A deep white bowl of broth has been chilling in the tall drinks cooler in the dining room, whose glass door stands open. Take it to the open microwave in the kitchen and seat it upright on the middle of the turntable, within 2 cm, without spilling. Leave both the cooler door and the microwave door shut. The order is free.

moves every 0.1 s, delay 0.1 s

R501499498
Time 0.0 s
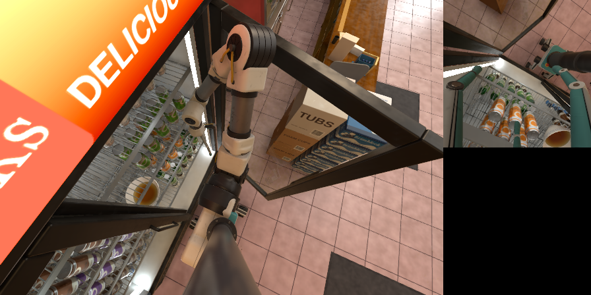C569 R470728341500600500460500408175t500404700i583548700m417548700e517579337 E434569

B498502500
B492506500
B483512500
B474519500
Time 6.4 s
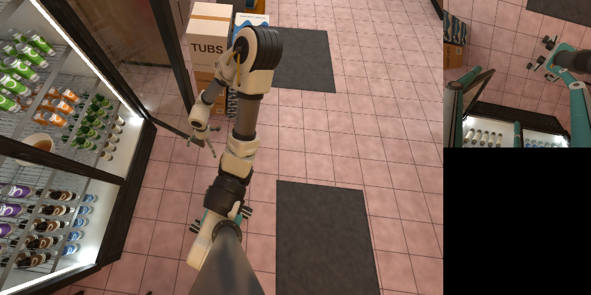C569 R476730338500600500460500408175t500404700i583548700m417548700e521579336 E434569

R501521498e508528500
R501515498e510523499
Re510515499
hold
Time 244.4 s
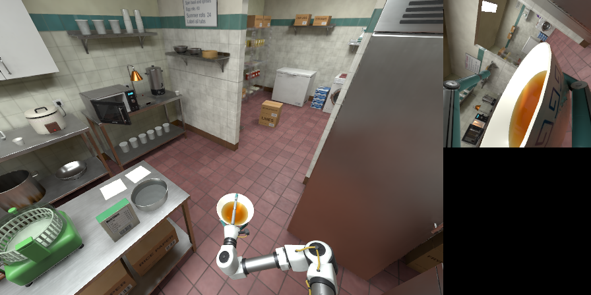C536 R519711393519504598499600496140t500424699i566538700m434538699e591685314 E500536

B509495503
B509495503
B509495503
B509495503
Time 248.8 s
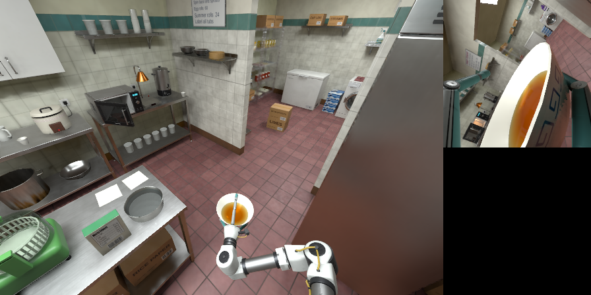C537 R519711393519504598499600496140t500424699i566538700m434538700e591685314 E500536

B503499501
B503498501
Rm506496501 B503498501
B503498501
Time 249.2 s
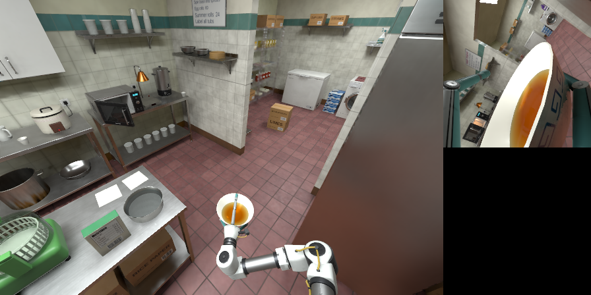C537 R519711393519504598499600496139t500424699i566538699m434538700e591685314 E500536

B504498501
B504498501
Ri495496502m505495501 B504498501
B504498501
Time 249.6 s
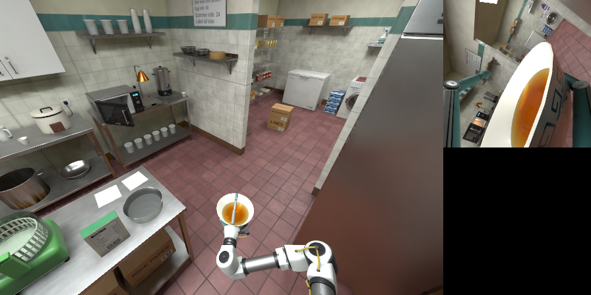C537 R519711393519504598499600496139t500424699i566538699m435538700e591685314 E500536

B504498501
B505497502
Ri494496501 B505497502
B505497502
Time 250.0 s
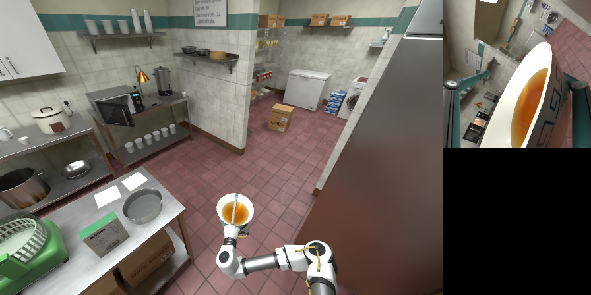C536 R519711393519504598499600496139t500424699i566538700m434538700e591685314 E500536

B505497502
B506497502
Ri495497501 B506497502
Rm505496500 B506496502
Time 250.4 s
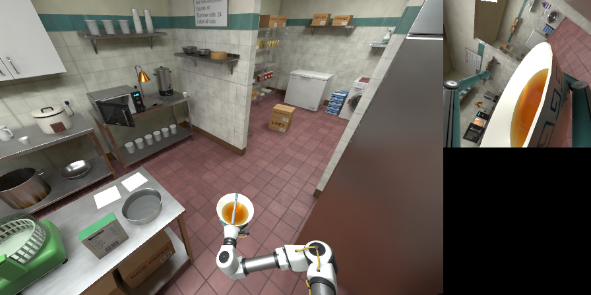C536 R519711393519504598499600496139t500424699i566538699m434538700e591685314 E500536

B506496502
B507496502
Rm505497501 B507496502
B507496502
